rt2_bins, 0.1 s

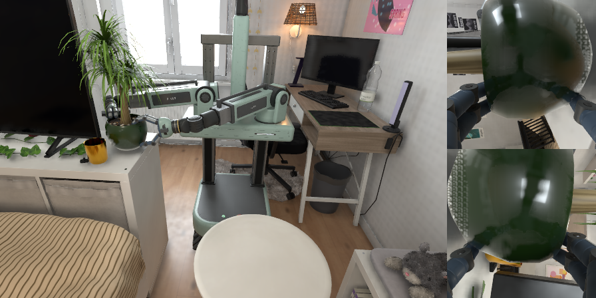R 322 -550 868, 88 45 -14, 8 14 99, 86, tips 0 -60 146, 12 44 148, -12 42 148. L 379 -417 870, 9 -99 -13, 3 14 -99, 87, tips 0 65 144, 12 -39 147, -12 -38 147. Camera 1327 -18 1293, -89 -3 -46, -5 100 3

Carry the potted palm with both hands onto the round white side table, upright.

0 128 128 128 127 128 129 111 128 128 128 128 128 128 128 128 128 128 128 128 128 128 128 110 128 128 128 128 128 128 128 128 128
